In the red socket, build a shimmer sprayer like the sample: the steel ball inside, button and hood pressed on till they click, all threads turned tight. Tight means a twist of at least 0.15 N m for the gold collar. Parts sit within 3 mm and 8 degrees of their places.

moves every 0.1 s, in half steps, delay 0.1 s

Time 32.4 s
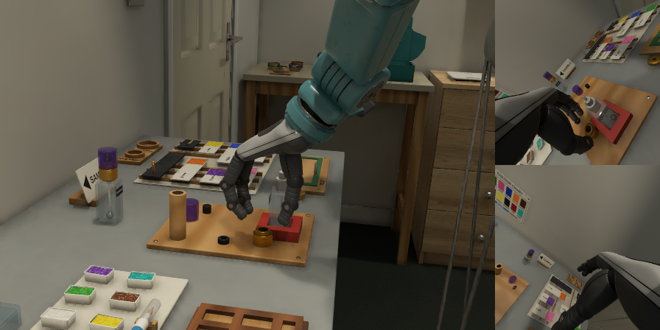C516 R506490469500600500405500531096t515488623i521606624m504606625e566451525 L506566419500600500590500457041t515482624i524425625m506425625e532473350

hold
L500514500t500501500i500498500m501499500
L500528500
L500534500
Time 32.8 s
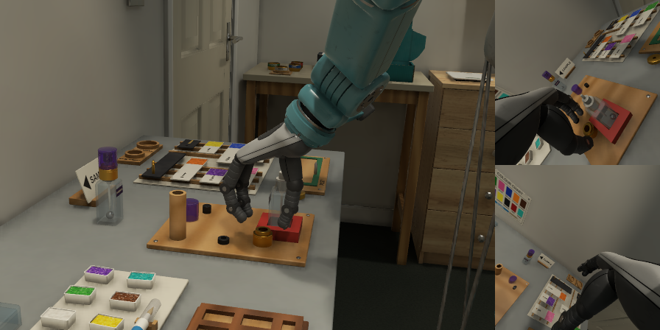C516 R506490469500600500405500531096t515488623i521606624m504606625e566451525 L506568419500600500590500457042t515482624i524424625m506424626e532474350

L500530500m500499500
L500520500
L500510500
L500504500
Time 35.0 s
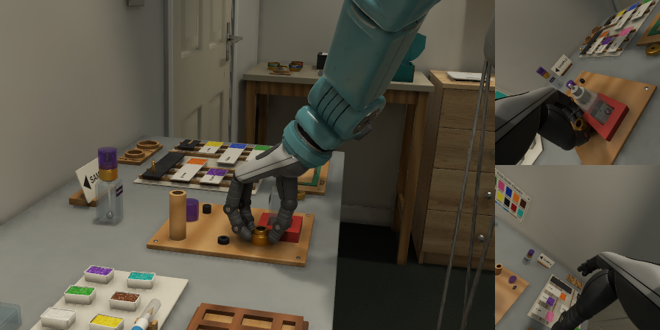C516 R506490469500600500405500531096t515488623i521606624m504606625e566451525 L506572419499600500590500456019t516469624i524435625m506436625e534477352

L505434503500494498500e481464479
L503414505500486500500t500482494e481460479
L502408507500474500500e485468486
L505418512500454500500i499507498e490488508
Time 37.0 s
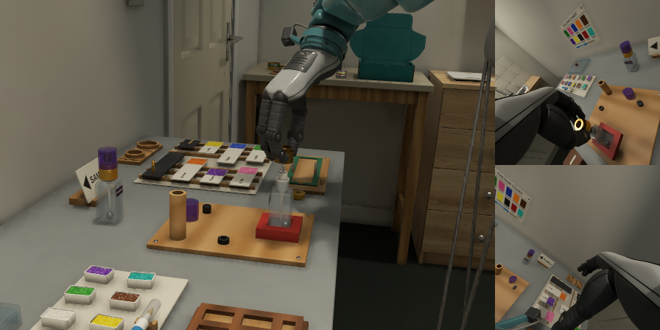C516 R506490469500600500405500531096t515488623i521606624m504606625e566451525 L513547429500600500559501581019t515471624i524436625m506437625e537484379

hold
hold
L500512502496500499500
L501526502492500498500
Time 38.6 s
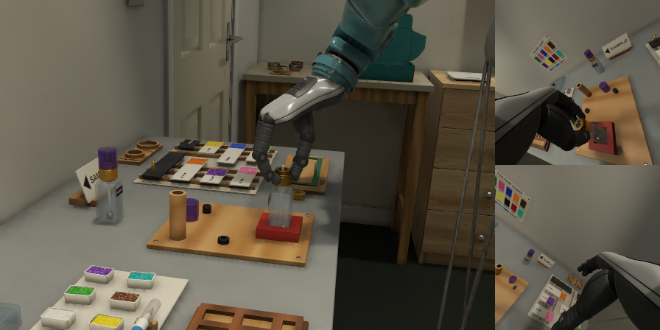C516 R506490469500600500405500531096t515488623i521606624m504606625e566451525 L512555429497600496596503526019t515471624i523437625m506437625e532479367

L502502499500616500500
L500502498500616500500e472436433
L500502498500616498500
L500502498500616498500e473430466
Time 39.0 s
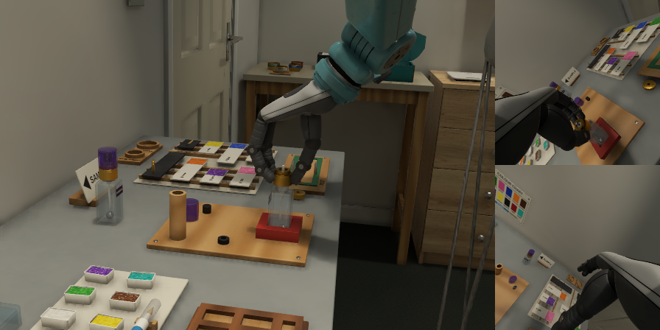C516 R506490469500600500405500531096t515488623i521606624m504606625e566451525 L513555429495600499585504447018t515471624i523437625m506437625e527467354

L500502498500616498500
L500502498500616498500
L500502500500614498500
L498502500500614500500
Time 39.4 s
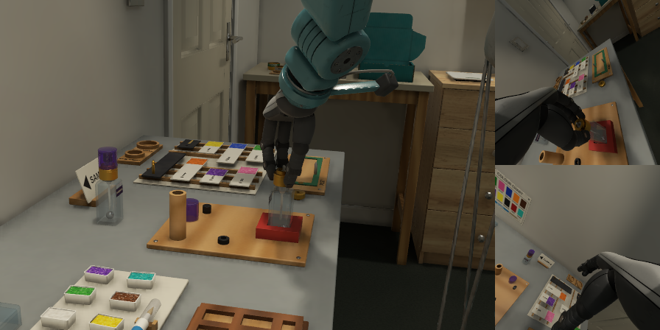C516 R506490469500600500405500531096t515488623i521606624m504606625e566451525 L513555429496600503519503402018t515471624i523437625m506437625e520453358

L498502500500616500500e485488577
L500502500500616498500e500522566
L500502500498616500500e513548563
L500502500498614500500e522560576
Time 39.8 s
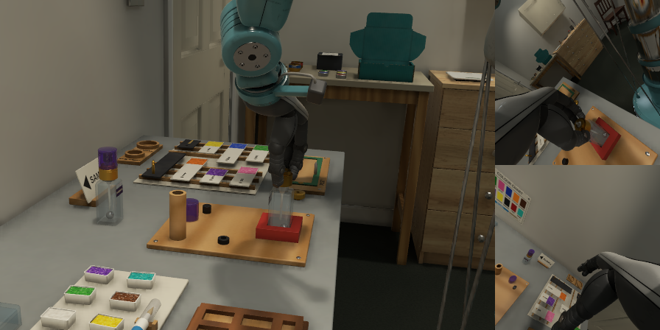C516 R506490469500600500405500531096t515488623i521606624m504606625e566451525 L512555429499600505441504419018t515471624i523437625m506437625e519455371

L498504500498614501500
L500504502498612500500e540554611
L500504502498600500500
L502504500498578500500
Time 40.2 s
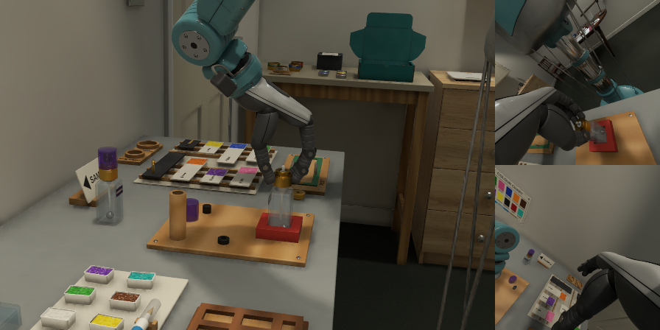C516 R506490469500600500405500531096t515488623i521606624m504606625e566451525 L512555429502600504403503477018t515471624i523437625m506437625e524464387

L502502500500546500500
L502502500500518500500t500481494
hold
hold
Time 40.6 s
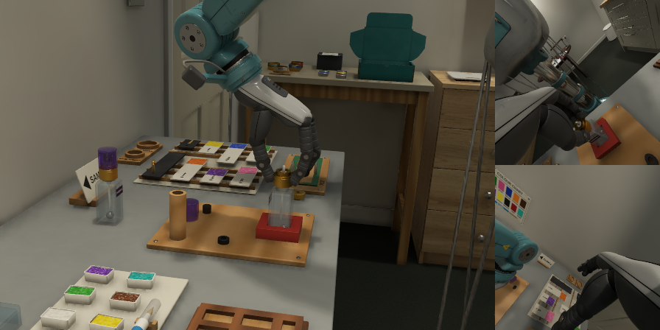C516 R506490469500600500405500531096t515488623i521606624m504606625e566451525 L512555429504600503401504514018t515471624i523437625m506437625e529468398

hold
L501502502500500502500t500491498i500504499m500506498
Lt501500500i500501500m500501500
L500502500500502500500t500501500i500499500m500499500
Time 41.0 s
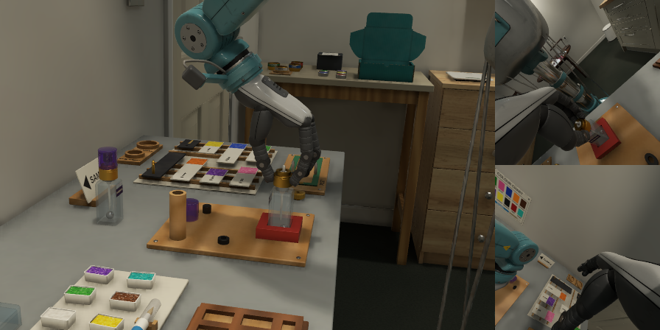C516 R506490469500600500405500531096t515488623i521606624m504606625e566451525 L512555429504600502401503515019t515471624i524437625m506437626e529467398

Lt500501500i500498500m500498500
Lt500501500i500497500m500498500
Lt500502500i500497500m500497500
Lt500507500i500493500m500491499
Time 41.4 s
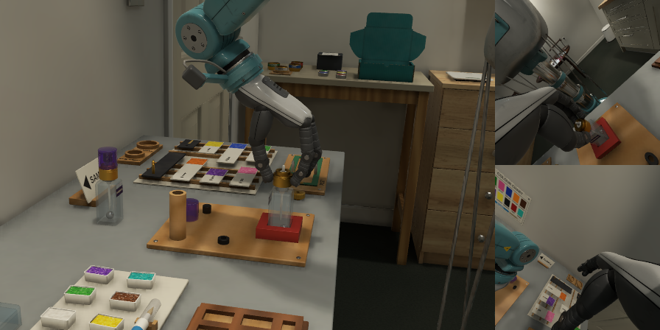C516 R506490469500600500405500531096t515488623i521606624m504606625e566451525 L512556429504600502401503515024t515474624i524434625m506435626e530468399

L500500500500494500500
L500500500498470501500t500504500m500495500
L500500500498442501500
L500500500498416501500
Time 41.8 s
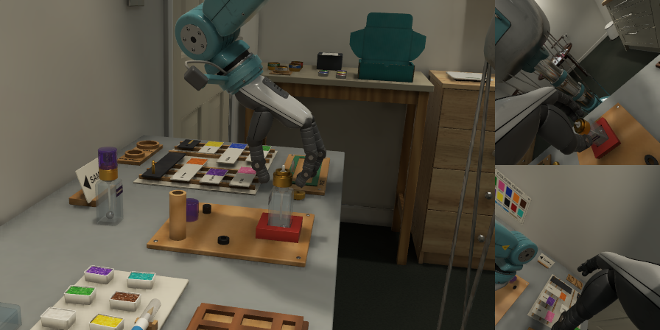C516 R506490469500600500405500531096t515488623i521606624m504606625e566451525 L513556429503600502400503502037t515479624i524428625m506427625e526466393

L500498500496400501500
L500498500495392503500
L501498502497392503500
L501498502500390502500
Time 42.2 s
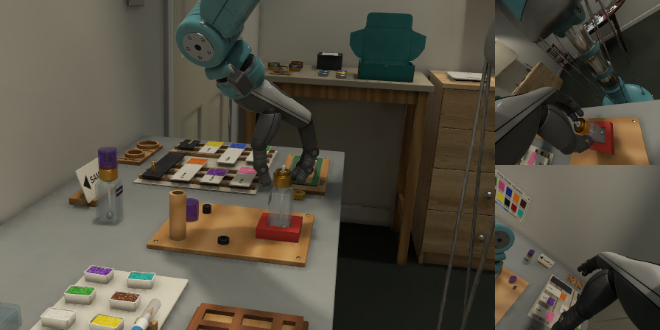C516 R506490469500600500405500531096t515488623i521606624m504606625e566451525 L512556429500600500417500444037t515479624i524428625m506427626e522462376

L501498502502390500500
L501498502502390500500
L503498503502392499500
L501498502502396499500
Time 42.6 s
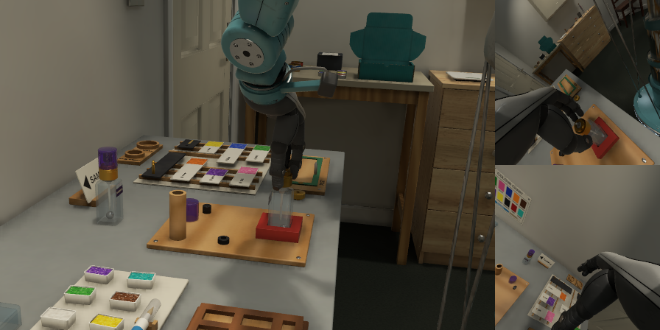C516 R506490469500600500405500531096t515488623i521606624m504606625e566451525 L513555429500600499490499401037t515479624i524428625m506427626e518451363

L496500501502398500500e491472537
L494500499500396502500e503514505
L497502495498394501500e517554475
L499502496498392501500e529584466
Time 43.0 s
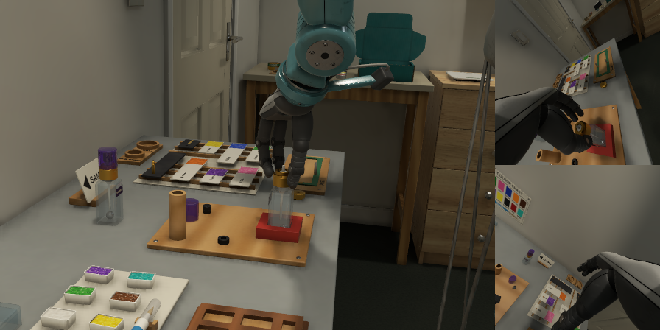C516 R506490469500600500405500531096t515488623i521606624m504606625e566451525 L513555430500600501552501414037t515479624i524428625m506427626e517449367

L499502496498392500500
L499502498498392500500
L498500501500392502500
L498500501500390502500e526556558
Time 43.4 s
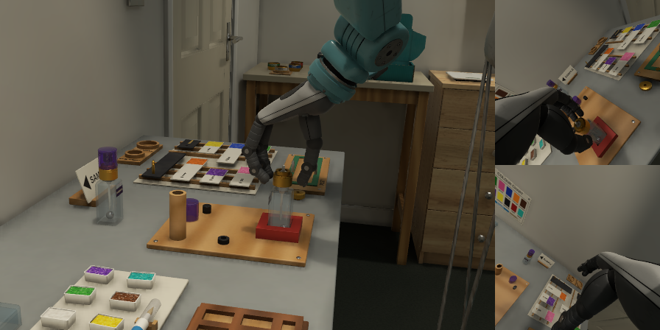C516 R506490469500600500405500531096t515488623i521606624m504606625e566451525 L513556429501600500597499474037t515479624i524428625m506427626e523464365

L498500500500390502500
L498498501500390502500e530544568
L498500501500392502500
L498500501498392501500
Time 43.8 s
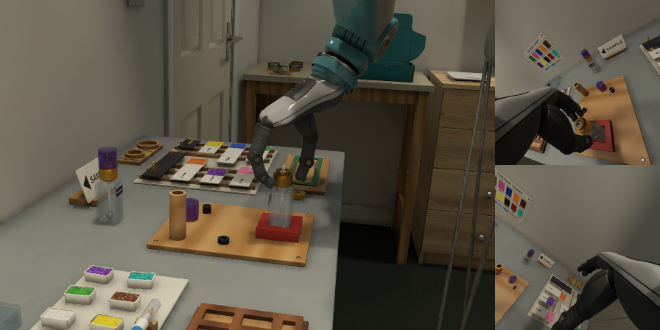C516 R506490469500600500405500531096t515488623i521606624m504606625e566451525 L513555429501600501581499558037t515479624i524428625m506427626e530477380

L500500500498392500500e531524564
L500500500500404500500
L500500500500422502500
L500500500500452502500
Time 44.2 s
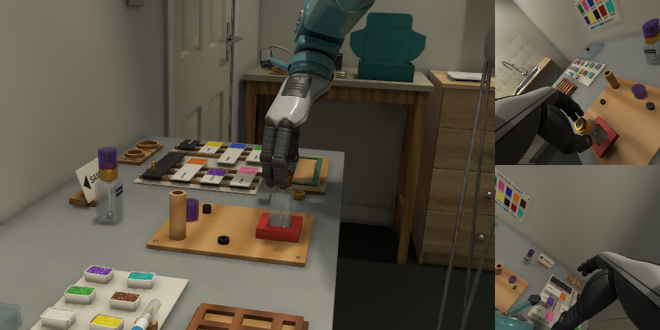C516 R506490469500600500405500531096t515488623i521606624m504606625e566451525 L513555429501600500529499596037t515479624i524428625m506427626e535480389

L500500500500480500500
hold
hold
hold
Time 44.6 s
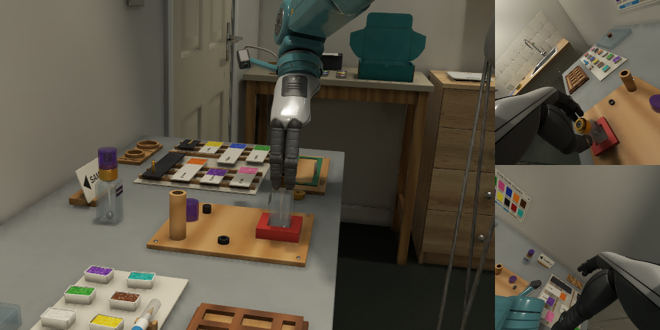C516 R506490469500600500405500531096t515488623i521606624m504606625e566451525 L513555429500600500507500600037t515479624i524428625m506427626e537481392

hold
hold
L498500501
hold
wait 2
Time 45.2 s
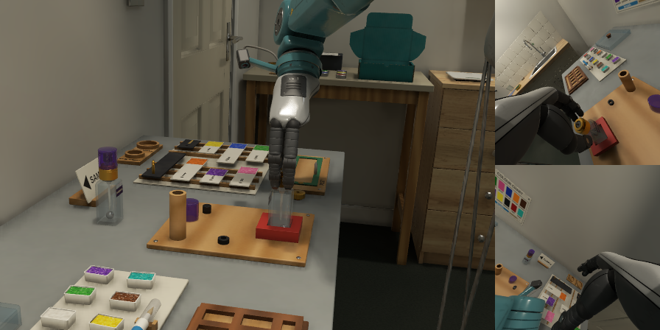C516 R506490469500600500405500531096t515488623i521606624m504606625e566451525 L512555429500600500507500600037t515479624i524428625m506427626e537481393

Lt500495500i500504500m500505500
L500500498500502500500i500505500m500506500
Lt500495500
Lt500496500i500505500m500506500
Lt500496500i500505500m500506500
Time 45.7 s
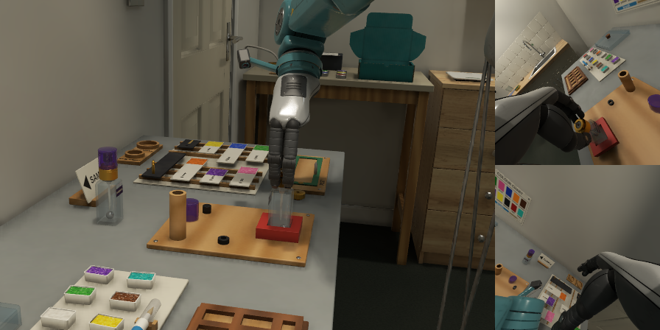C516 R506490469500600500405500531096t515488623i521606624m504606625e566451525 L512555429500600500508500600025t515474624i524433625m506434626e537481392

Lt500496500i500505500m500506500
Lt500501500i500505500m500501499
L500500500500504500500i500505500m500500499
L500502500500526500500t501492498i499503499m500505498
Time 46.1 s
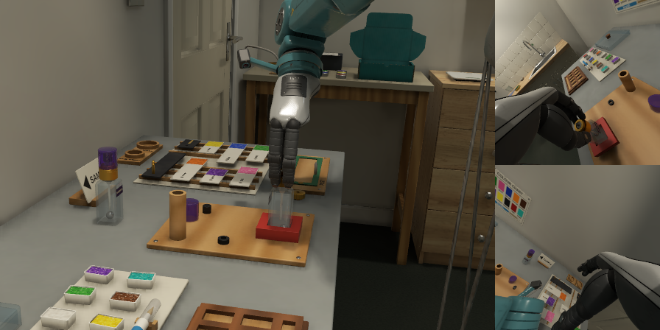C516 R506490469500600500405500531096t515488623i521606624m504606625e566451525 L512555429500600500509500600022t515475625i524438626m506436625e537481392

L500502500500554500500t501483496i499504498m500508497e486494474
L500502500500582500500t501485497i499503498m500507498
L500502500500600500500t501485496i499505498m500507497
L500502500500608500500t501484496i499507498m499509497e468474440
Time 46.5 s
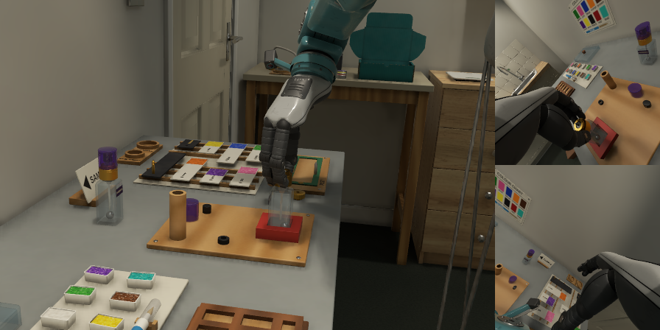C516 R506490469500600500405500531096t515488623i521606624m504606625e566451525 L512556429500600500558500581019t516472624i524437625m507437625e533479384

L500502500500608500500t501483495i499508498m499510496
L500500500500608500500t501481494i499509497m499511496e466458438
L500500500500608500500t501480493i498509497
L500502500500608498500e472448439
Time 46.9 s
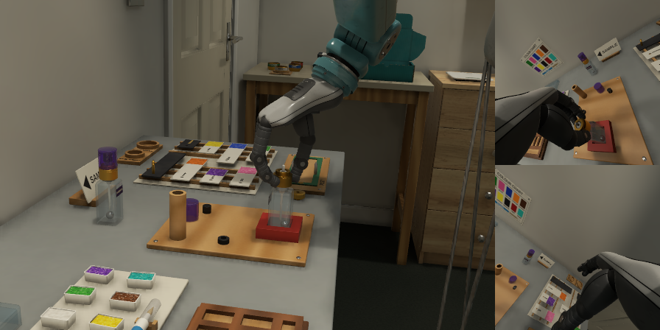C516 R506490469500600500405500531096t515488623i521606624m504606625e566451525 L512556429499600500599501517018t516471624i524438625m506438625e526471372

L500502500500606498500
L500500500500606498500
L500500500500608498500e491462440
L500500500502608499500
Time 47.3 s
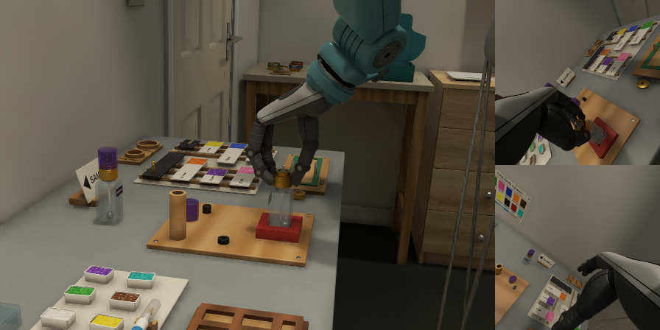C516 R506490469500600500405500531096t515488623i521606624m504606625e566451525 L513556429500600499582499443018t516471624i523437625m506438625e522461360

L498500500502608500500
L498502501502608500500t500481494m500511495
L498502501500608498500
L500500502500608498500
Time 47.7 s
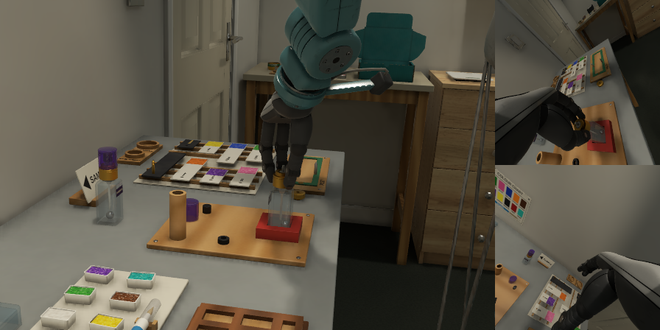C516 R506490469500600500405500531096t515488623i521606624m504606625e566451525 L513556429499600500519500402018t516471624i523437625m506438625e519452360

L500500502500608498500e491488560
L500500502500608498500e501516554
L501500502498608500500e508540551
L500500500498608500500e514554557
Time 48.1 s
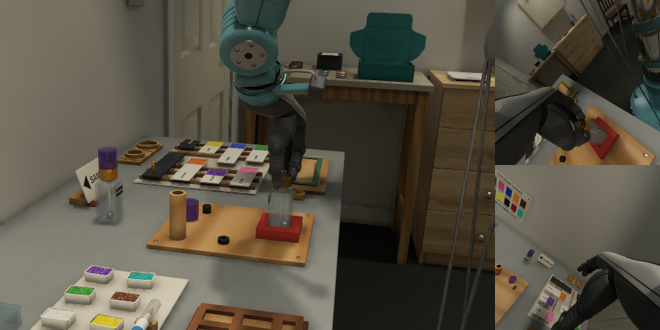C516 R506490469500600500405500531096t515488623i521606624m504606625e566451525 L512556429499600501444500417018t516471624i523437625m506438625e519454371

L500502500498608500500
L500502502500608500500e530548592
L501502502500606500500t499481494i499509497e538548596
L502502500498592500500
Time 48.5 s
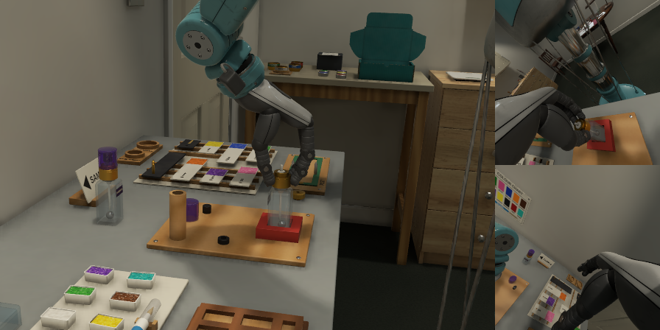C516 R506490469500600500405500531096t515488623i521606624m504606625e566451525 L512556429500600501402500479018t516471624i523438625m506438625e524464388

L502502500498574500500
L501500502500544500500
Lt499487497i499505499m500508497
hold
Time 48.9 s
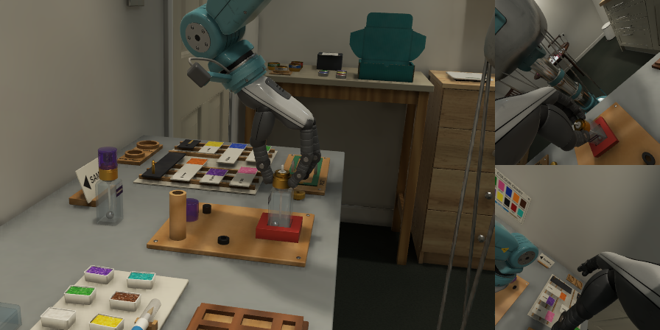C516 R506490469500600500405500531096t515488623i521606624m504606625e566451525 L512556429500600500401500515018t514471624i524438625m506438625e529467398

hold
Lt500486496
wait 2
L502502500
hold
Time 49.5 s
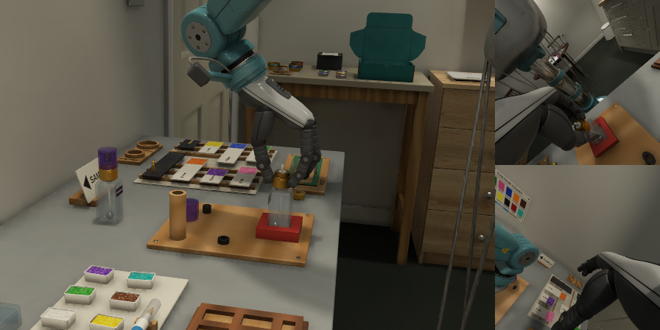C516 R506490469500600500405500531096t515488623i521606624m504606625e566451525 L512556429500600500401500514019t514472624i524438625m506437625e529467398

hold
Lt500484495i499507498m500510496
Lt501482494i499508497
Lt501480494i499509497m500512495
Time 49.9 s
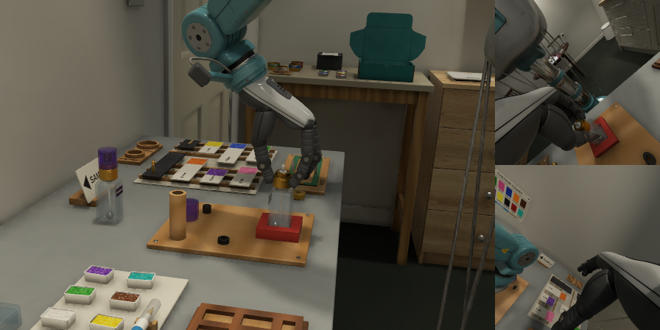C516 R506490469500600500405500531096t515488623i521606624m504606625e566451525 L513556429500600500401500514019t514472624i524438625m506437625e529467397

hold
Lt500486496i499505498m500509496
hold
Lt501486496
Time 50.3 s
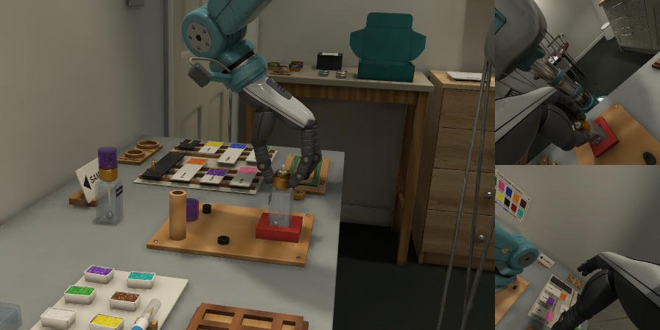C516 R506490469500600500405500531096t515488623i521606624m504606625e566451525 L513556429500600500401500514018t514472624i524438625m507437625e529467397

hold
hold
L500502500500502500500t500490498i499503500m499506498
Lt500497500i500501500m500502500
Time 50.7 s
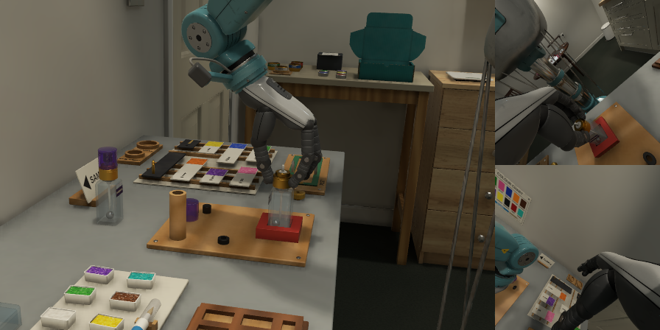C516 R506490469500600500405500531096t515488623i521606624m504606625e566451525 L513556429500600500401500514019t514472624i524438625m507437625e529467398

Lt500501500i500499500m500499500
Lt500501500m500499500
Lt500502500i500498500m500498500
Lt500502500i500497500m500498500
Lt500506500i500493500m500492500
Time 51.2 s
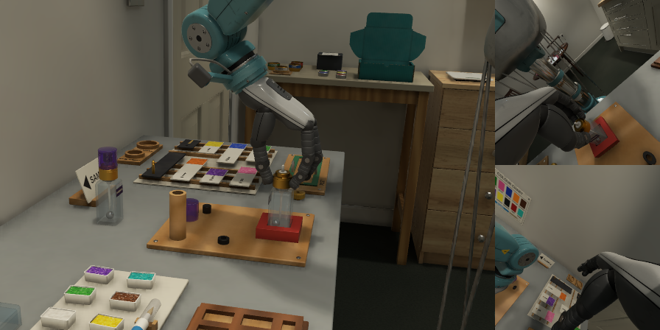C516 R506490469500600500405500531096t515488623i521606624m504606625e566451525 L513557429500600500401500515024t514475624i524436625m507435626e529467398

L500500500500496500500i500493500m500492500
L500498500498472500500t501503500
L500498500500442500500i499497501
L498500500500416500500
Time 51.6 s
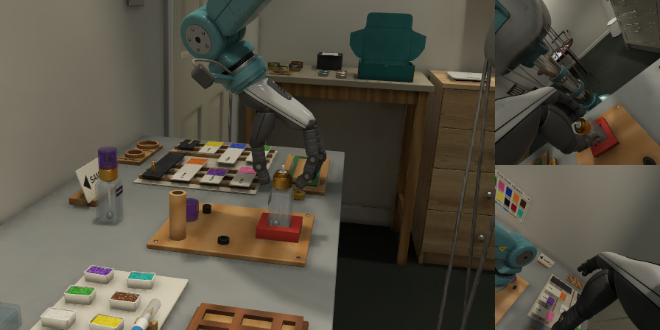C516 R506490469500600500405500531096t515488623i521606624m504606625e566451525 L513556429500600500400500495036t515479624i524429625m507427626e526466392

L499500498500400500500i499499500
L500498500500392500500
L500496500502390500500
L501498502502390500500
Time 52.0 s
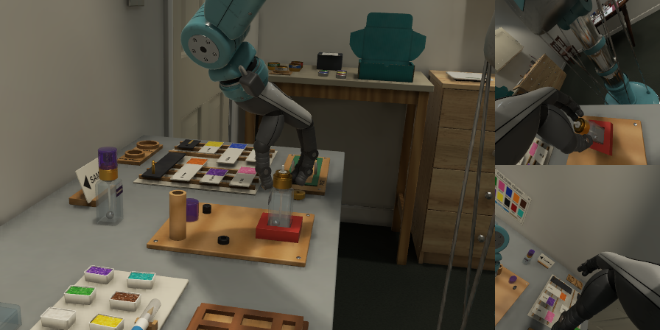C516 R506490469500600500405500531096t515488623i521606624m504606625e566451525 L512556429500600499423499437036t515479624i523428625m507427626e522463376

L502498500502390500500
L501498502502392500500
L503498503502392499500
L501498504502390499500e479442544
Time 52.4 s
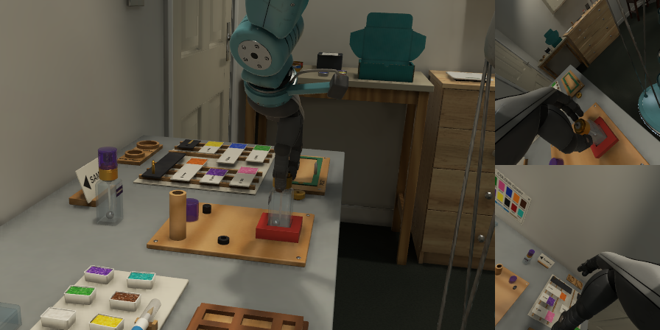C516 R506490469500600500405500531096t515488623i521606624m504606625e566451525 L513556429500600499489499401036t515479624i523428625m507427626e520455361

L496498501502390500500e490472532
L493502494500390502500e505522503
L497502495500392502500e519560472
L499502498498392500500e536594466
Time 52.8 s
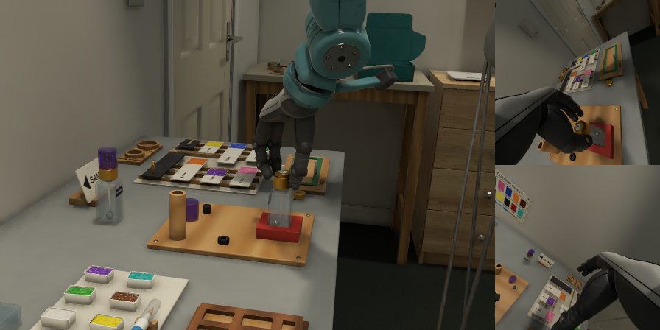C516 R506490469500600500405500531096t515488623i521606624m504606625e566451525 L513556430500600501570501428036t515479624i523428625m507427626e519453364

L499502498498390500500
L497502497498390500500
L498500500500392502500
L498500501500390502500
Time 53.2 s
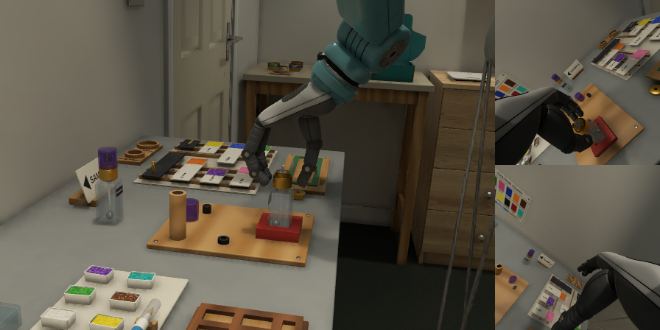C516 R506490469500600500405500531096t515488623i521606624m504606625e566451525 L513556429501600500599499488036t515479624i523428625m507427626e524467364

L498500501500390502500e530550568
L498500501500390502500
L498500501500392502500
L500500500498392500500e532528568
